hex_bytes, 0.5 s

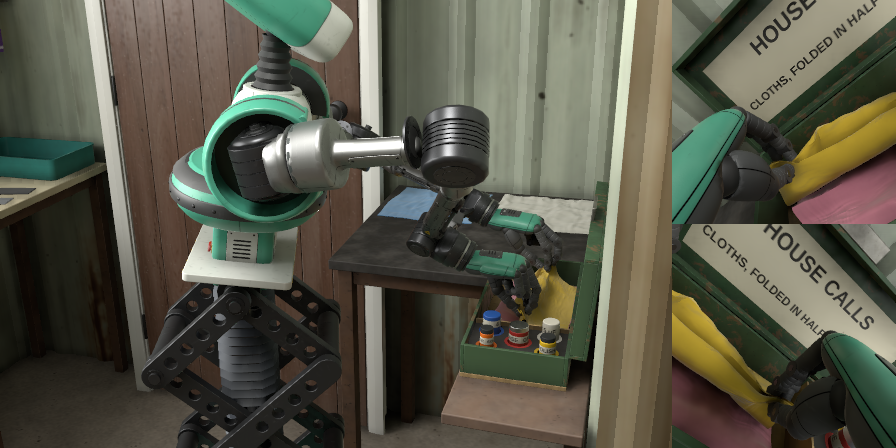R 320 645 1305, 41 90 -15, 87 -44 -22, 0, tips 14 32 124, 24 47 125, 7 48 125, -10 43 56, -22 42 51. L 387 643 1481, 41 90 -15, -82 44 36, 3, tips 15 -48 122, 24 -61 126, 6 -71 124, -10 -43 56, -22 -42 51. Base. Camera 1487, -1 34 94, 100 3 0

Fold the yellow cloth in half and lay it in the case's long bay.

8207107CA89F816805FFF8008008008008008008008008008008008008008008008149057D375D7FC804FFF800800800800800800800800800800800800800800800800800800
